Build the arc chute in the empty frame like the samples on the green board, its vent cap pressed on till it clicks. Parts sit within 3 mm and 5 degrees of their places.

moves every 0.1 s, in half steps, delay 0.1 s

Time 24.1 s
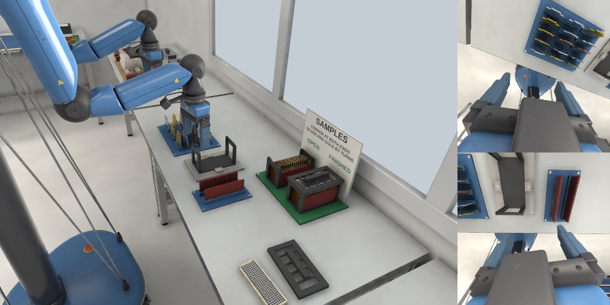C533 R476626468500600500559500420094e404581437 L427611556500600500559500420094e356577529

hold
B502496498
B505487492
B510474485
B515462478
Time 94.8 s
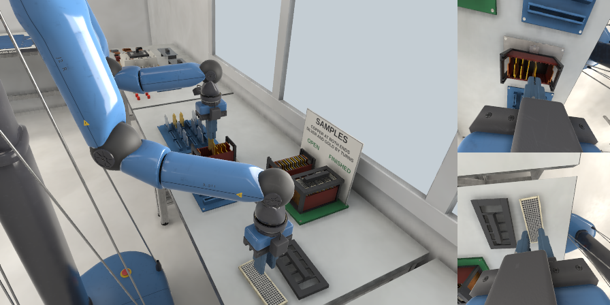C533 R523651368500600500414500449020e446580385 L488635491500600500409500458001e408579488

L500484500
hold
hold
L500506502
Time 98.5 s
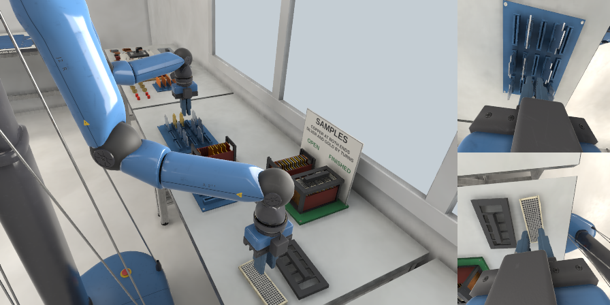C533 R523651368500600500414500449020e446580385 L457642552500600500409500458009e397580499

L471520559
L483538533
L493538515
L499526504
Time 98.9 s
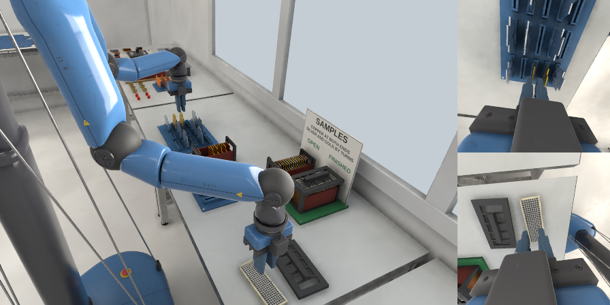C533 R523651368500600500414500449020e446580385 L450648566500600500409500458009e399579506

L502514500
hold
hold
hold
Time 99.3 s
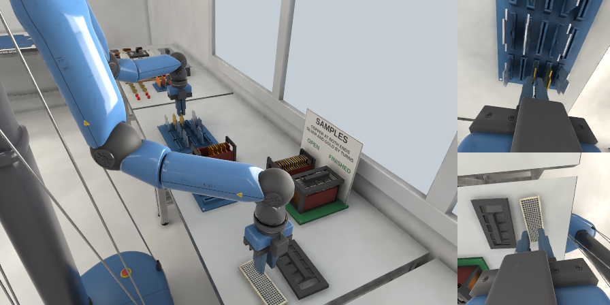C533 R523651368500600500414500449020e446580385 L451651566500600500409500458009e399579506

L498498498500500500491
hold
L500500500
hold
L500492500
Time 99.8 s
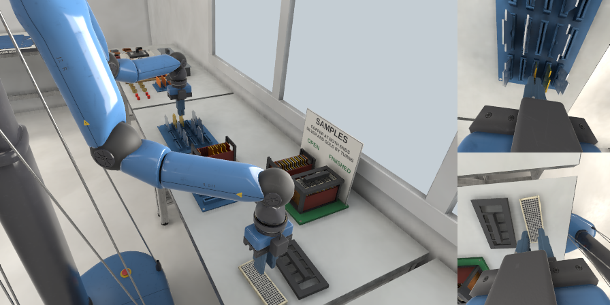C533 R523651368500600500414500449020e446580385 L450651566500600500409500458002e399579506

L500476500
L500452500
L500424498
L508414483
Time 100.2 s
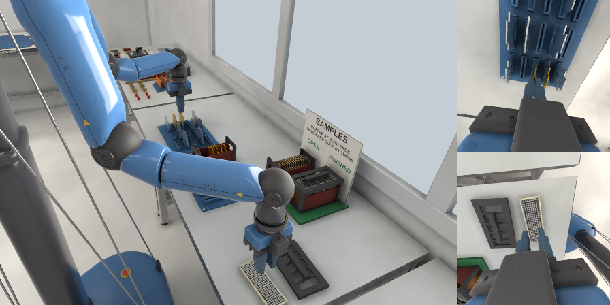C533 R523651368500600500414500449020e446580385 L451643566500600500409500458001e398579505

L517420459
L528442434
L535472417
L539492408
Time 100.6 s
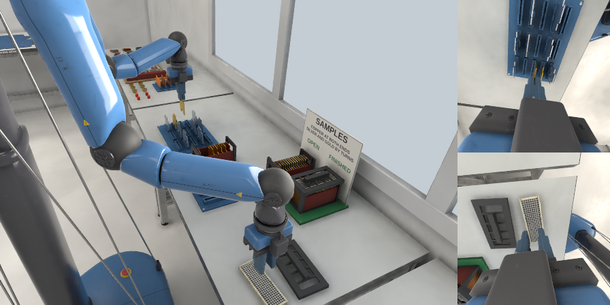C533 R523651368500600500414500449020e446580385 L454629558500600501409501458001e398580501

L542498407
L542500407
L542500407
L540500406
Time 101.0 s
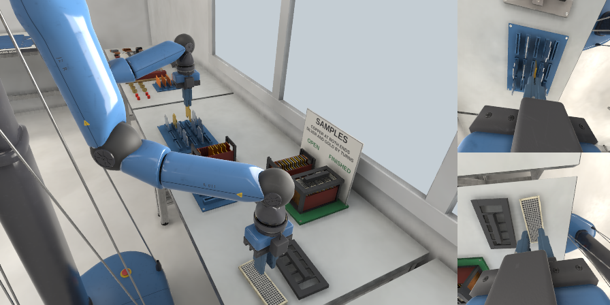C533 R523651368500600500414500449020e446580385 L463628537500600501409500458001e396581495

L540502404
L542500405
L542500407
L542500407
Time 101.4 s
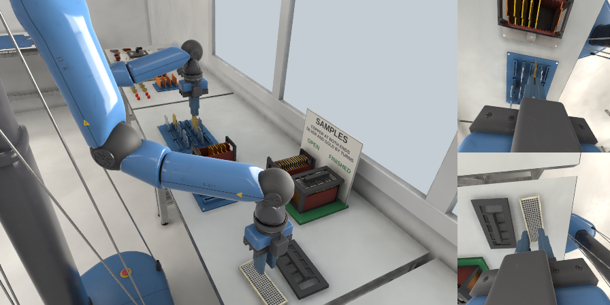C533 R523651368500600500414500449020e446580385 L473628514500600501409500458001e398581491

L542500405
L538504414
L533510429
L524520452
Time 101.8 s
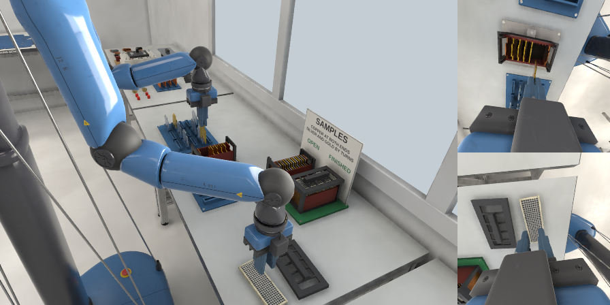C533 R523651368500600500414500449020e446580385 L480628497500600501409500458001e402580489

L513526478
L503522495
L498510500
hold
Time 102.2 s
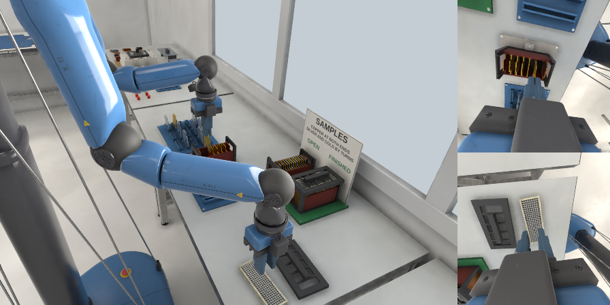C533 R524651368500600500414500449020e446580385 L484633490500600500409500458001e404580488

hold
hold
L500504500
L500508500
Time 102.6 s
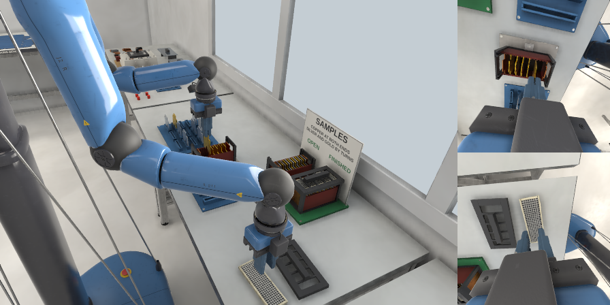C533 R523651368500600500414500449020e446580385 L484634490500600500409500458001e404580488

L500510500
L500514500
L500522500
L500530500
